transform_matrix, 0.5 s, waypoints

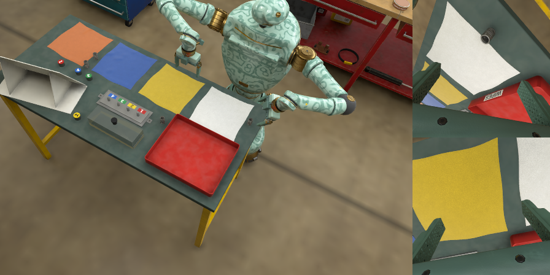R 390 -242 1021, 0 0 -100, 0 100 0, 110. L 422 183 1013, -7 -49 -87, 85 42 -31, 110. Base. Camera 1400 309 2271, -49 -19 -85, -49 87 9
right matrix: -1.000 -0.001 0.001 0.390 -0.001 1.000 -0.003 -0.242 -0.001 -0.003 -1.000 1.021; gripper: 0.110
left matrix: -0.519 0.851 -0.073 0.422 0.763 0.424 -0.488 0.183 -0.385 -0.309 -0.870 1.013; gripper: 0.110
base: 0.000 0.000 0.000

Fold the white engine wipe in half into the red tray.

right matrix: -1.000 -0.001 0.001 0.390 -0.001 1.000 -0.001 -0.242 -0.001 -0.001 -1.000 1.021
left matrix: -0.118 0.991 -0.057 0.408 0.990 0.113 -0.085 0.106 -0.078 -0.066 -0.995 0.992
